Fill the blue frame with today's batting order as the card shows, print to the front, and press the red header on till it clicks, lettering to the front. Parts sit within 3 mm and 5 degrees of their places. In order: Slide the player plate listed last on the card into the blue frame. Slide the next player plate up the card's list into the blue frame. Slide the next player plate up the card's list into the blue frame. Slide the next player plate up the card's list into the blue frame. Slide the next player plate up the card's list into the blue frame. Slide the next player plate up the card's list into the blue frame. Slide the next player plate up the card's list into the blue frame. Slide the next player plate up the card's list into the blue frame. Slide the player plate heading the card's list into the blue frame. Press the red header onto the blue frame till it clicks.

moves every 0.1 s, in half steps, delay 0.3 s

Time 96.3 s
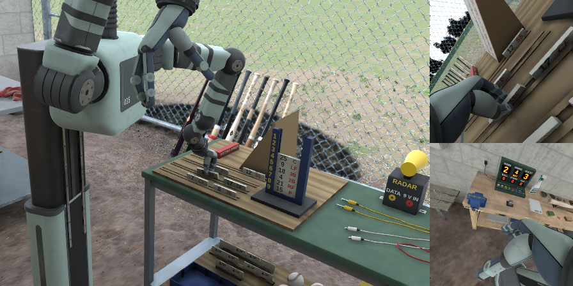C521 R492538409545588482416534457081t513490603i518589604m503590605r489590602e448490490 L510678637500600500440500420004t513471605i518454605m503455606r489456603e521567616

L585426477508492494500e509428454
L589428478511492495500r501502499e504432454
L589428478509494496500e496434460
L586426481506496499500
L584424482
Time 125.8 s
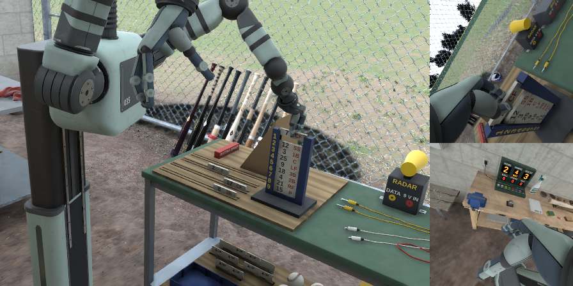C521 R492539409545588483416534457081t513490603i518589604m503590605r489590602e448490490 L578621597496600503429500429003t513470605i518454606m503455606r490457602e517521589

Lr500505497
hold
hold
Lt500479491i499514494m500506497r501504498
Lt500492498i500505498m500502499r501501500
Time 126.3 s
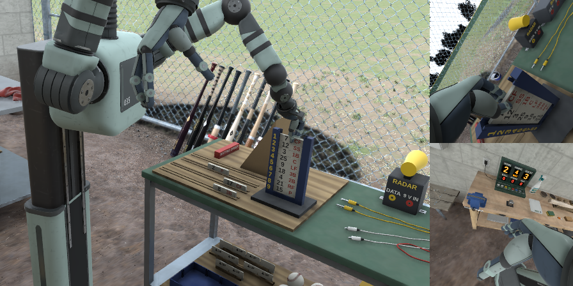C521 R492539409545588483416534457081t513490603i518589604m503590605r489590602e448490490 L578625597497600502430500429002t513469604i518454606m504456606r490457602e519524588

Lt500501500i499500500m500499500r500499500
Li498499500
Li499499500m500499500r500499500
Lt500500499i500499500m500499500r500499500
Lt500502500i500497500m500497500r500497500
Lt500506500i500492499m500492500r500491500
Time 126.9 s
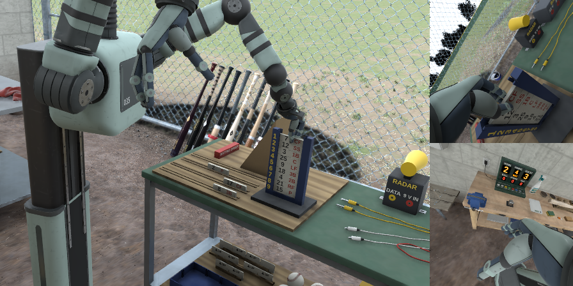C521 R492539409545588483416534457081t513490603i518589604m503590605r489590602e448490490 L578625597497600502430500429006t513472605i518453606m504454606r489456602e519524588

Lt499509500i500490499m500490500r501492499
Lt500510500i500489500m500489500r500490500
Lt500510500i500490500m500489500r500489500
Lt500510500i500490500m500489500r500488501
Lt500507500r500489500
Lt500503500
